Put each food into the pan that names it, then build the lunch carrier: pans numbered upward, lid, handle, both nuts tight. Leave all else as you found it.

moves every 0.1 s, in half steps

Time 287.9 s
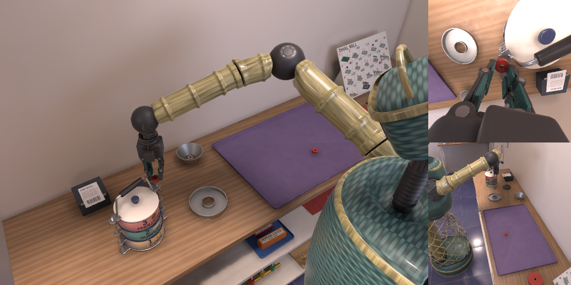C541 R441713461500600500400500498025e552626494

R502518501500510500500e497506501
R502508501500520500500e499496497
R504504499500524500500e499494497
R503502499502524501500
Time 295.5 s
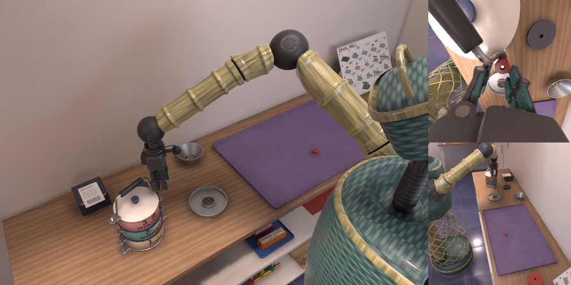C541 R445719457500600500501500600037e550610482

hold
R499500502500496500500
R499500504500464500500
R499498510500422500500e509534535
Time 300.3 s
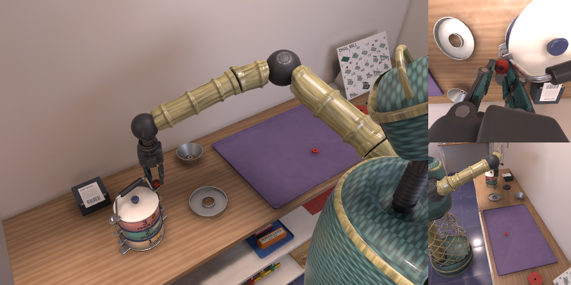C541 R440719461500600500402500482026e551632495

R507498498500550500500
R513498498502586501500e507468492
R517498495502602501500e506464489
R515500493500602500500e506460483
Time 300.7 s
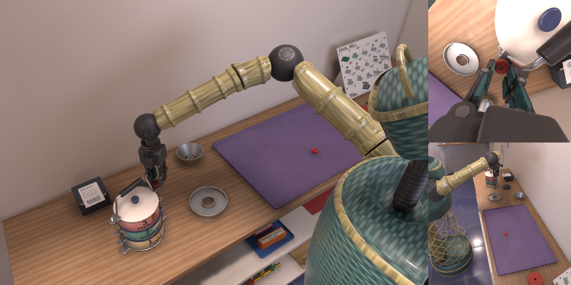C541 R442719461500600500407500536026e552626494

R514500490500602500500e502458477
R513498488501604498500e499456472
R510498484501606498500e495454466
R508498484501606498500e492454461
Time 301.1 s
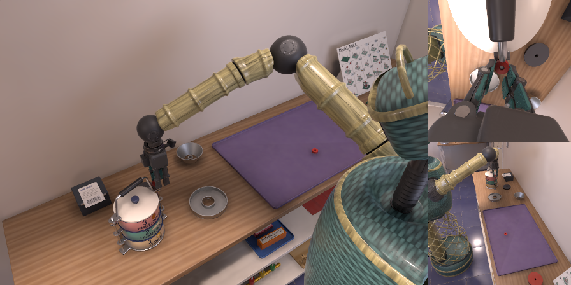C541 R444719459500600500460500591026e552616488

R505500485500594500511e490460462
R503498491500554500500e495476477
R501498496e496494492
Re498500499
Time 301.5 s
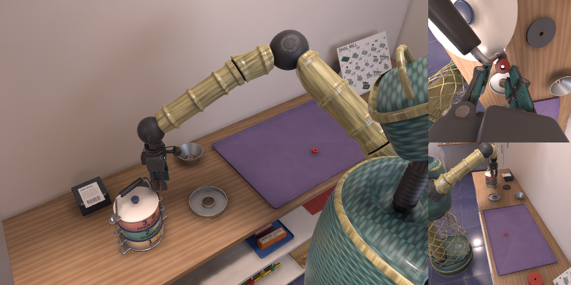C541 R445719457500600500503500600037e551611482

R499500502498486499500
R500500506498446499500
R497500514500410500500e508540537
R494500517500396500500e508548539
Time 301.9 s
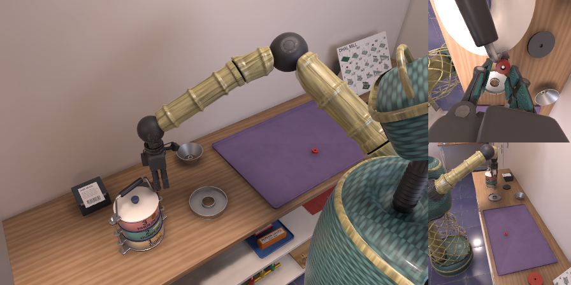C541 R445719458500600500466500594037e552615487

R490500516500394500500e505548534
R488500511500394500500e501546528
R487500506500396500500e498542523
R486500504499398502500e496540518
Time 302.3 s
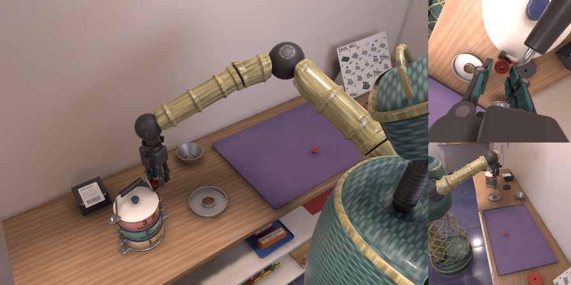C541 R442719461500600500409500541037e552625493

R484502503499400502500e497540516
R487500500500412500463e492534510
R492500497500450500500
R496500499500484500500
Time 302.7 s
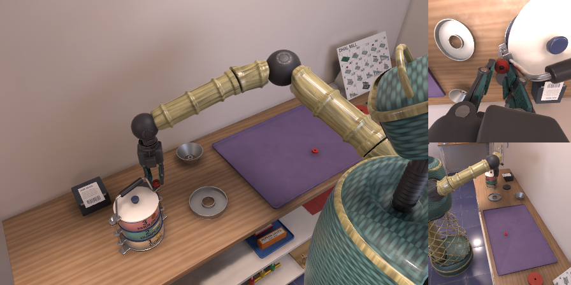C541 R440719461500600500402500482027e551632496

hold
R503500499500514500500
R509500499500552500500
R513500498502586501500e508468490
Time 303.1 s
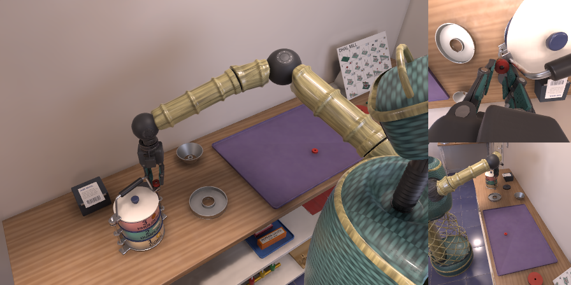C541 R441719461500600500400500499026e551630495

R514500496502600501500e507466487
R515500493500602500500e504460482
R514500490501602498500e502456477
R513500488501600498500e499458474
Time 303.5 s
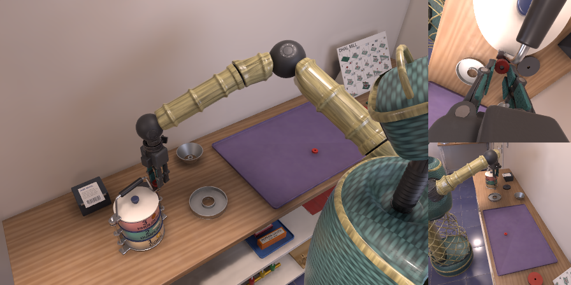C541 R444719460499600500427500569026e552622491

R509500486501602498500e494456468
R508500484501604498500e492456463
R505500485501596498500e490460462
R503500491501556498500
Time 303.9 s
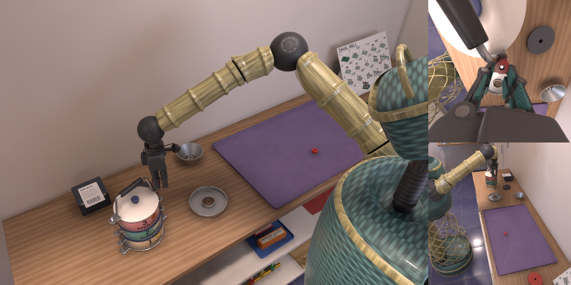C541 R445719457499600500494500600026e551612484

R501500496501518498500
hold
hold
hold
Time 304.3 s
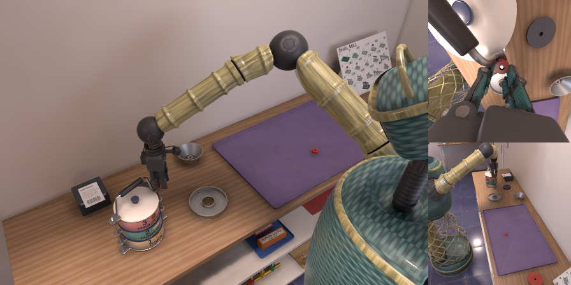C541 R445719457500600500503500600026e550611483

R503500499500500500510
hold
R501500498
hold
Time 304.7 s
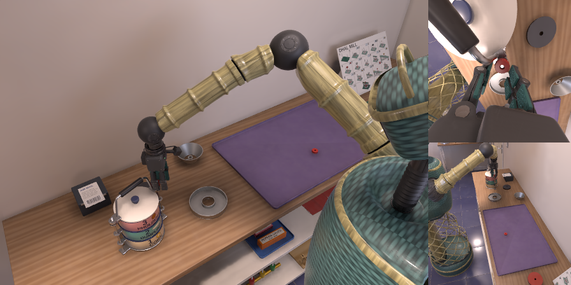C541 R445719457500600500503500600037e551611483

R498500499500492500500
R500500506500454500500
R497500514498414499500e509538535
R494500517498398499500e507550541
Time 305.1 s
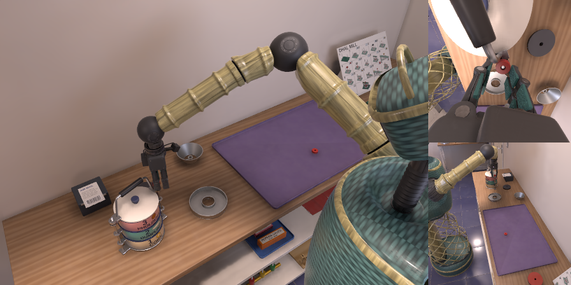C541 R445719458500600500469500595037e551615487

R492500516500398500500e506548536
R490500511500398500500e503544529
R487500506500398500500e498544523
R485500505499398502500e496540518
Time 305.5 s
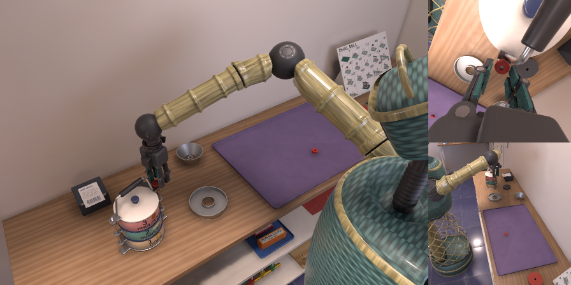C541 R443719461501600500411500546037e552625493

R484500503499398502500e495538515
R485500499500404500463e492536510
R490500499500438500500
R496500499500476500500
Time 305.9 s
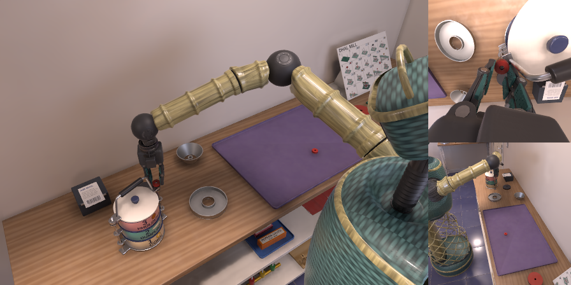C541 R440719461501600500401500483027e551632496

hold
R500500500499506502500
R506500500500540500500
R511500500502578501500e507470492
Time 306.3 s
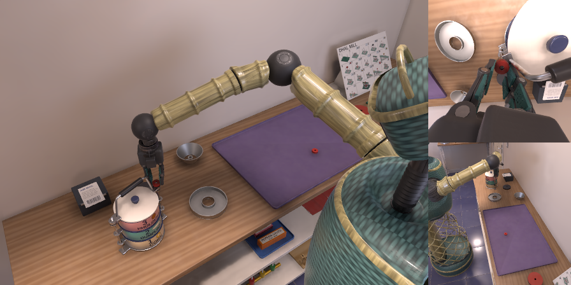C541 R440719461500600500400500493027e551631495

R516500497502598501500e508464490
R515500495500602500500e505460485
R513500492500602500500e503458480
R512500489501602498500e500458475
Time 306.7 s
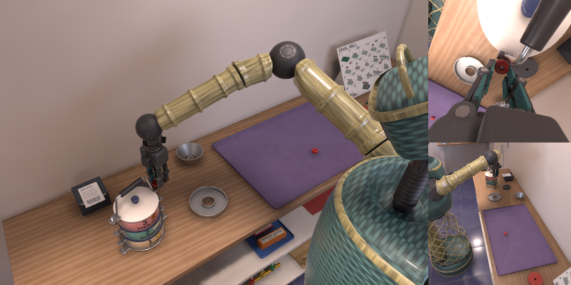C541 R443719460499600499423500564027e552623492

R511500487501602498500e495458471
R510500484501604498500e493454466
R506500483501602498510e489456460
R504500489501570498500e492472469
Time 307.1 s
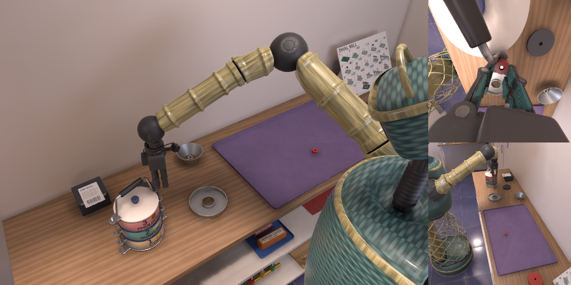C541 R445719458499600500481500598027e551613485

R502498494501528498500
hold
R500500500500496500500
R499500504500462500500
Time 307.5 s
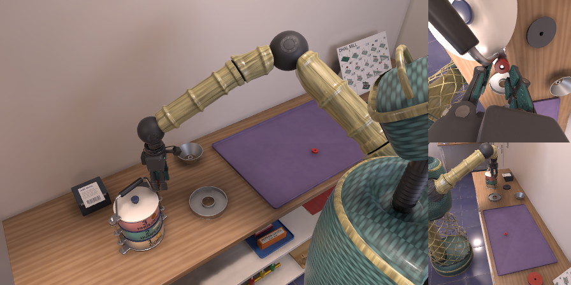C541 R445719457500600500502500600037e551612483

R499500510500420500500e507536534
R497500516500400500500e507546541
R492500516498398499500e504548536
R487500512500398500500e501546528
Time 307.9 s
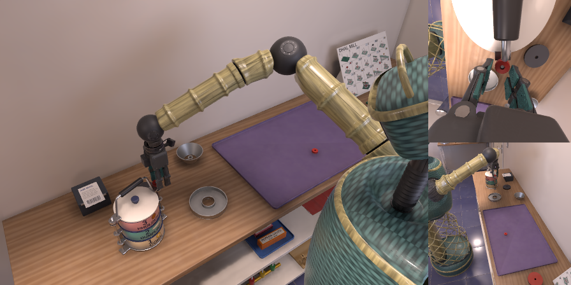C541 R444719460500600500439500579037e552620491

R487500508500398500500e500542523
R485500505500398500500e498540518
R486500504499400502500e495538515
R485502501499400502463e493536513
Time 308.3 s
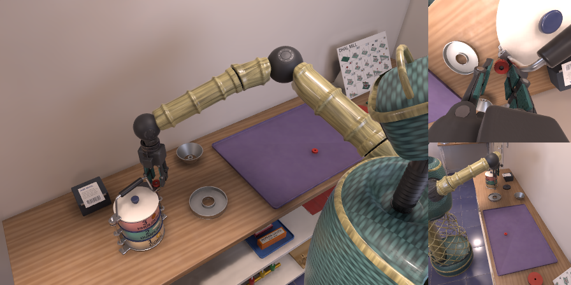C541 R441719461500600500401500514037e552629495

R490500499500428500500e494526506
R496500499500470500500
hold
R501500498500502500500
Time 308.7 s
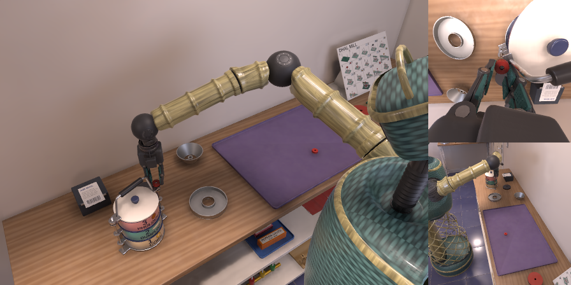C541 R440719461500600500402500481027e551633496

R504500499500532500500
R511500500500572500500e506472494
R516500497500596500500e508464490
R517500495500602500500e508462488
